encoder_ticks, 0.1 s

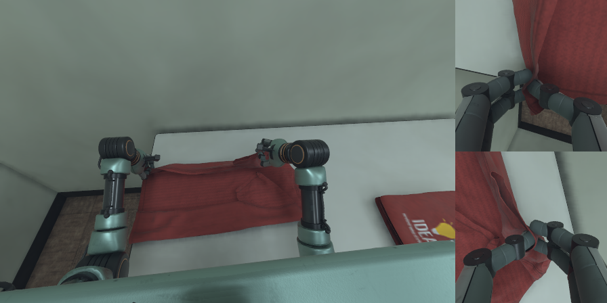R joints -3 -2 128 15 -88 13, 495 -167 164, 58 28 -77, 81 -25 52, 0, tips 0 -3 141, 12 7 145, -12 7 145. L joints 10 8 102 8 -97 2, 525 277 67, 27 0 -96, -96 -1 -27, 0, tips 0 4 140, 12 -7 144, -12 -7 144. Torso joints 718. Base. Head -6 54. Camera 125 -7 710, 58 -6 -81, -10 -100 0
2013,2026,3508,2216,1042,2201,0,0,-3,141,12,7,145,-12,7,145,2167,2140,3208,2142,949,2071,0,0,4,140,12,-7,144,-12,-7,144,718,0,0,2048,1983,2667

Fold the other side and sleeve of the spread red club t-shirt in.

1958,2031,3545,2228,1073,2214,0,0,17,129,12,-13,135,-12,-12,135,2142,2144,3232,2141,966,2074,0,0,-13,130,12,10,136,-12,11,135,718,0,0,2048,1983,2667
